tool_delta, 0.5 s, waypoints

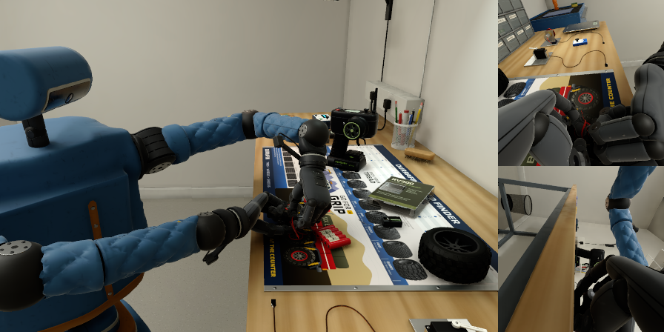R 78 416 680, 89 44 11, 5 -33 94, 10, tips 12 28 123, 25 65 125, 6 45 63, -14 42 57. L 92 415 672, -42 91 -4, -37 -12 92, 0, tips 17 -36 108, 24 -53 110, 6 -45 64, -14 -42 56. Camera 1333, -1 37 93, 100 3 0

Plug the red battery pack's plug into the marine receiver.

R500499500500500500490t507525492i498475490m500500500r500499501 L497500505500500500500t503484491i499515490m500500500r500500500
